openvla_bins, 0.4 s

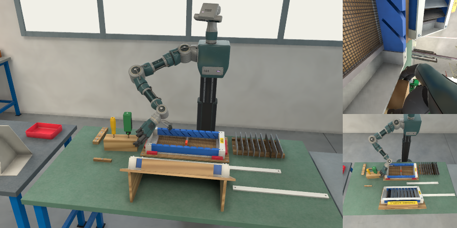R -197 152 1696, -77 56 31, -5 44 -90, 63, tips 15 9 125, 24 88 126, 6 88 125, -10 42 57, -20 39 53. Base. Camera 926, 0 -90 -43

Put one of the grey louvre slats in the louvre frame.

109 128 127 129 120 124 129 128 128 128 128 128 128 128 128 128 128 128 128 128 128 128 128 128 128
